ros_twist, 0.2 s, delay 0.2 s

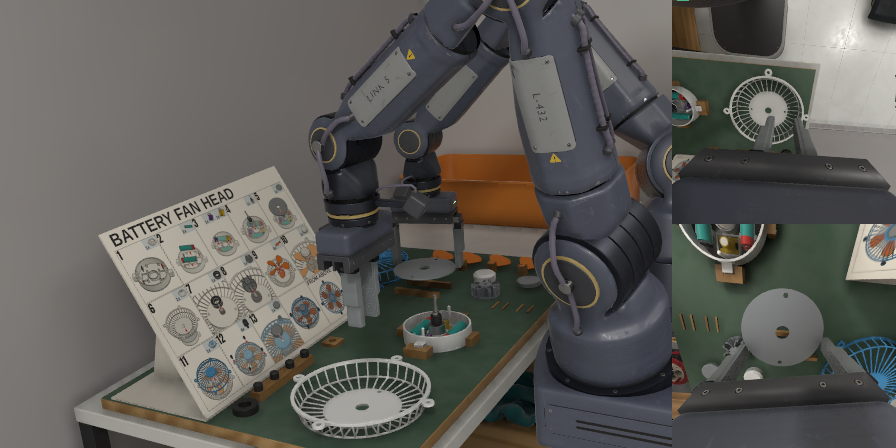R 490 -189 92, 1 0 -100, 98 19 1, 104. L 342 259 185, 0 0 -100, -1 100 0, 26. Base. Camera -223 1109 590, 55 -79 -27, -83 -54 -11

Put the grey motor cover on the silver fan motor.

right_twist: {linear: {x: -0.116, y: 0.180, z: 0.057}, angular: {x: 0.00, y: 0.00, z: 0.00}}
right_gripper: {position: 0.090}
left_twist: {linear: {x: 0.000, y: 0.000, z: 0.000}, angular: {x: 0.00, y: 0.00, z: 0.00}}
left_gripper: {position: 0.026}
cmd_vel: {linear: {x: 0.000, y: 0.000}, angular: {z: 0.00}}
